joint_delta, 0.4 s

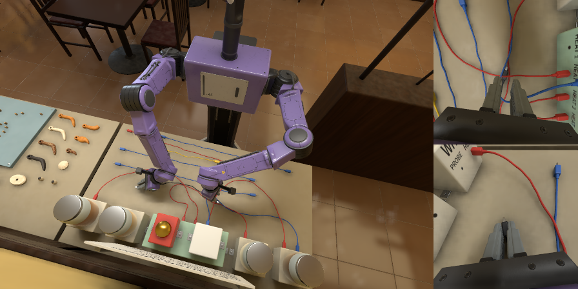R joints 111 4 17 93 -74 -69 -9, 535 -300 20, 24 -67 -70, -94 -35 0, 12. L joints 97 17 67 87 -62 -92 -12, 518 63 88, 6 17 -98, 95 -31 1, 21. Torso joints 819. Base. Camera 745 72 993, -47 -6 -88, -21 98 5

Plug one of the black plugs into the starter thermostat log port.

R562529521571508499496488 L504478491495502488515500 B500500500
